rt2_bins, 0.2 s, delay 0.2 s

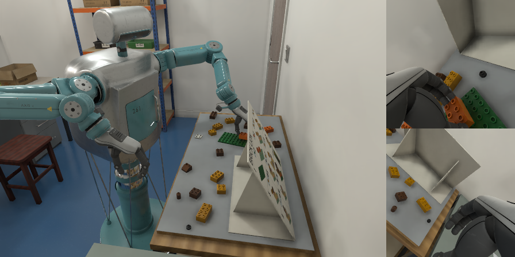R 373 -370 226, 0 0 -100, 97 26 0, 43, tips 15 18 125, 21 76 125, 4 76 125. L 532 247 61, 1 0 -100, -100 -1 -1, 42, tips 16 -18 124, 21 -75 125, 4 -76 125. Base. Camera 797 -807 659, -40 79 -47, 90 44 -4

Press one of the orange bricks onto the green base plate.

0 128 128 128 128 128 128 140 128 128 128 128 128 128 128 128 128 128 128 128 128 128 128 184 128 128 128 128 128 128 128 128 128 128 128 128
